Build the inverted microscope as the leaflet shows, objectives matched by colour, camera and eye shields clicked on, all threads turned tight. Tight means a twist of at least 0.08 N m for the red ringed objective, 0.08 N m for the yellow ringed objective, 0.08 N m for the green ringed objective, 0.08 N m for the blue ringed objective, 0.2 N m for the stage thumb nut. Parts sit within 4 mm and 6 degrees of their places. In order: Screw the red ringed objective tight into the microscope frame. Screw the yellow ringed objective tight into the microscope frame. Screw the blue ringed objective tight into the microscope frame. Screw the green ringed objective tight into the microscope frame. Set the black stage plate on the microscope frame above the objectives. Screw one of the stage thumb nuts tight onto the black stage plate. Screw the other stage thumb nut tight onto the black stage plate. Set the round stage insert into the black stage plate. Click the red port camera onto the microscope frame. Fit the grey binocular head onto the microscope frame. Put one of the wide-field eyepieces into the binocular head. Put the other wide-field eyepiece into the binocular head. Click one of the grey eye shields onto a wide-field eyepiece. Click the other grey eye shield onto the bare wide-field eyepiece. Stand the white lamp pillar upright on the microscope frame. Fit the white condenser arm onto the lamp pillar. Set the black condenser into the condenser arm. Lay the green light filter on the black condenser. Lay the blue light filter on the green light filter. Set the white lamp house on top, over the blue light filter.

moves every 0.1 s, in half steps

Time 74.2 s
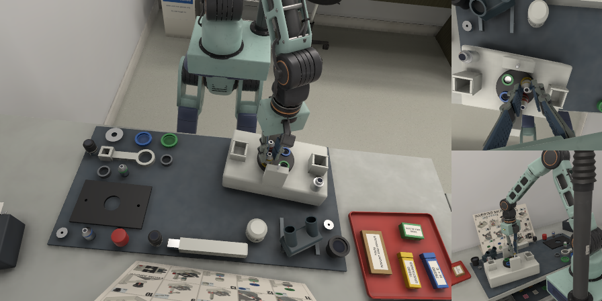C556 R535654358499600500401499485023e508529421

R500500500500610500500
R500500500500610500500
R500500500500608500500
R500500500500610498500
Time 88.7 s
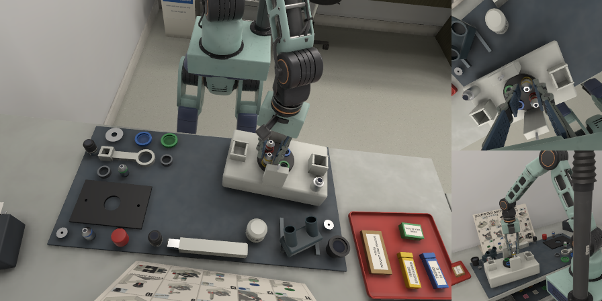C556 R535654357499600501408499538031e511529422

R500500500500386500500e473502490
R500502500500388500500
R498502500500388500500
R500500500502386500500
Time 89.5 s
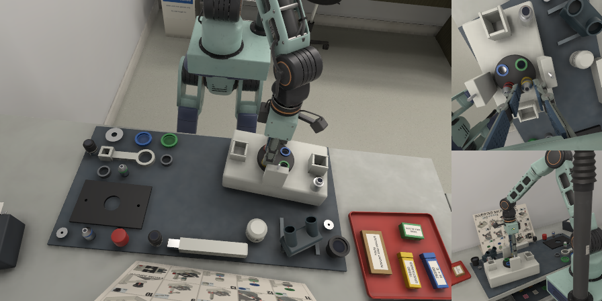C556 R535654358500600501489501401031e501530418

R500500500500388500500
R500500500500384500500
R500500500500386500500
R500500500500388500500
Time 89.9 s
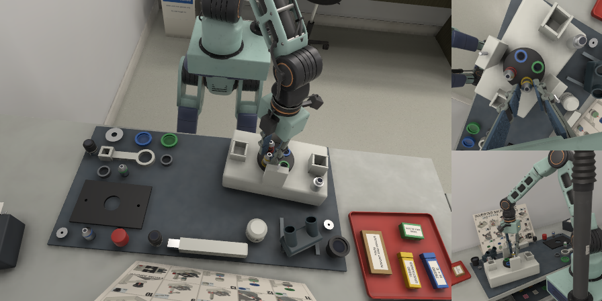C556 R535654358500600501569501427031e496532416

R500500500500394500489
R500502500500436500500
R500500500500476500500
hold
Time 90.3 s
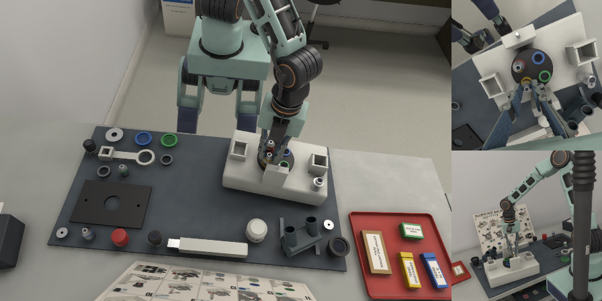C556 R535654357500600501596501470023e492533414

R500500500500508500500
R500500500500548500495
R500500500500590500500
R500500500500610500500
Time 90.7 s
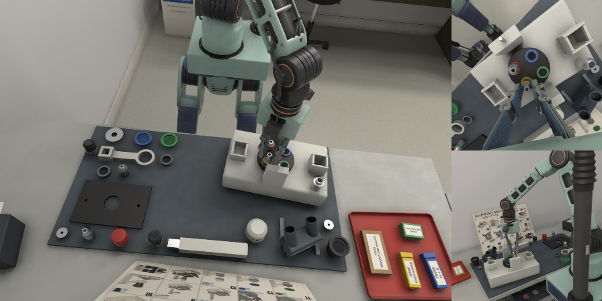C556 R535654357500600501579501439023e494532415

R500500500500612500500
R500500500500610500500
R500500500500612500500
R500500500500610500500
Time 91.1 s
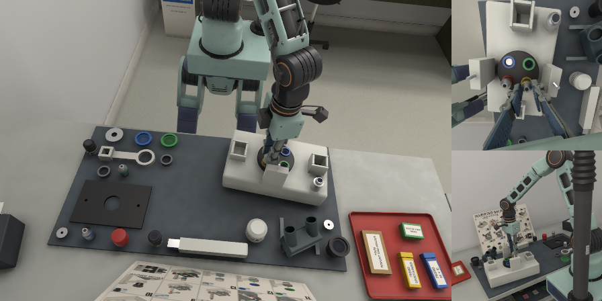C556 R535654357500600501507501400023e501530418

R500500500500612500500
R500500500500610500500
R500500500500612500500
R500500500500610500500
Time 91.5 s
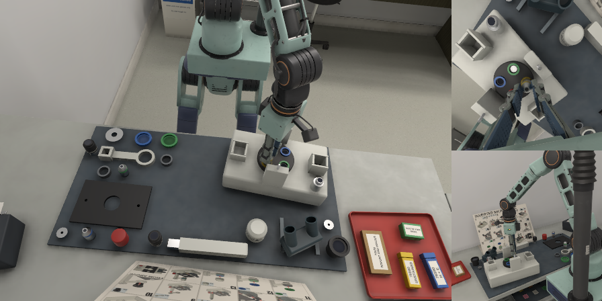C556 R535654357500600501430500429023e506529420

R500500500500612500500
R500500500500610500500
R500500500500610500500
R500500500500612500500
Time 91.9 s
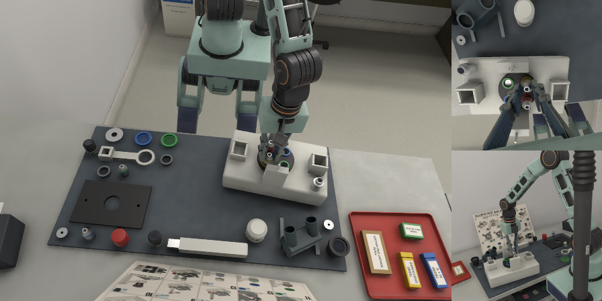C556 R535654357500600501400500505023e510529421

R500500500500612500500
R500500500500610500500
R500500500500612500500
R500500500500606500500
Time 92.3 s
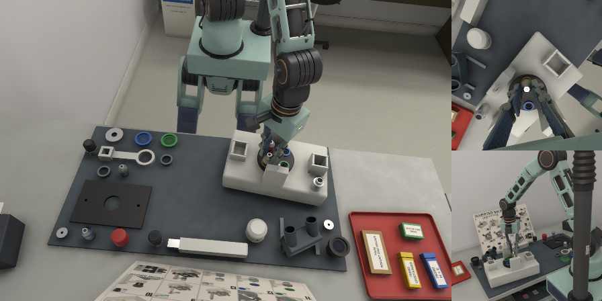C556 R535654357500600501438499579023e514529422

R500500500500598500500
R500500500500582500500
R500500500500560500500
R500500500500492500500
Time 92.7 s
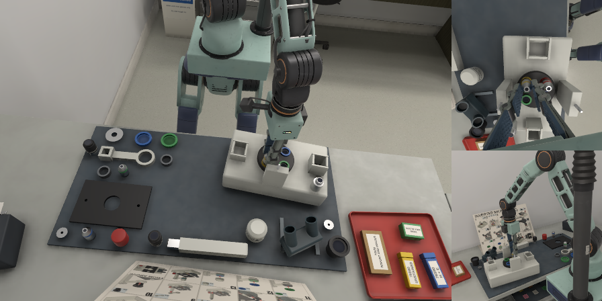C556 R535654357500600501495499600023e517529423

hold
hold
hold
hold
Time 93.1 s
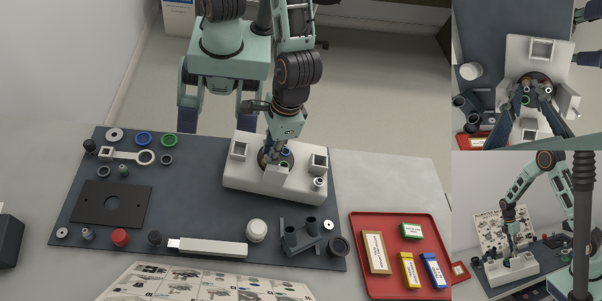C556 R535654357500600501482499598023e517529423

R500500500500514500500
R500500500500526500500
R500500500500520500500
R498500500500508500500
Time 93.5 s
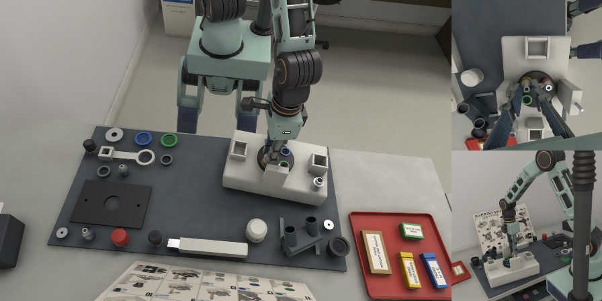C556 R535654357500600501494499600023e517529423

hold
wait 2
R500500500500502500510
R500500500500502500508
hold
